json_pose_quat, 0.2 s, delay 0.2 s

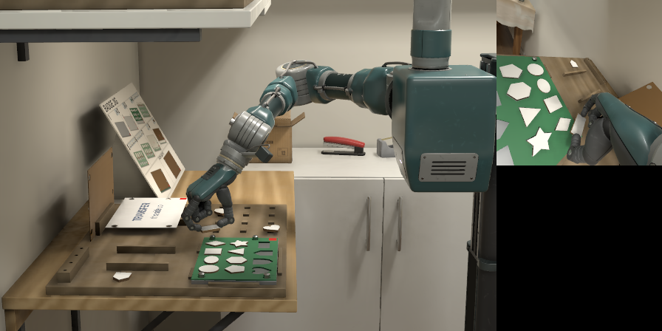R 485 -58 52, 0 0 -100, 87 50 0, 22, tips 17 21 106, 17 72 108, 7 45 62, -10 42 56, -22 42 51. Base. Camera 332 1579 571, 4 -97 -23, -100 -4 -1
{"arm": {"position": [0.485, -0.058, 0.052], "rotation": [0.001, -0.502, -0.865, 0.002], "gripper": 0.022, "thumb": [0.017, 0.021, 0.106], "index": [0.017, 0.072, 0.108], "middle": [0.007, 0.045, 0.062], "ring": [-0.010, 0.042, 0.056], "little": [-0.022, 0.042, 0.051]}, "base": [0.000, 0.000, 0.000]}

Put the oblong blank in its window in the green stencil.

{"arm": {"position": [0.419, -0.047, 0.053], "rotation": [0.002, -0.221, -0.975, 0.001], "gripper": 0.007, "thumb": [0.017, 0.027, 0.104], "index": [0.018, 0.065, 0.105], "middle": [0.007, 0.044, 0.063], "ring": [-0.011, 0.042, 0.056], "little": [-0.021, 0.041, 0.051]}}
